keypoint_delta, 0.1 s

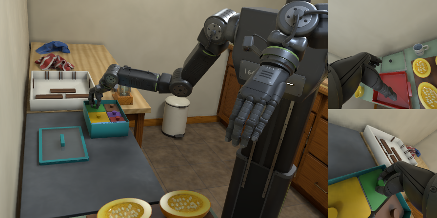R -245 589 1304, 0 100 0, -76 0 64, 13, tips 13 26 105, 20 51 106, 4 50 106, -8 36 47, -18 35 43. L 172 235 492, 0 100 0, 62 0 79, 81, tips 13 10 103, 18 -89 104, 3 -90 105, -11 -90 102, -24 -88 86. Base. Camera 1511, 5 40 92, 99 -12 0

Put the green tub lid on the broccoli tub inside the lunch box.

R500502500507499495494500506t500494500i500507500m500507500r500500501l500500501 L500500500 B500500500
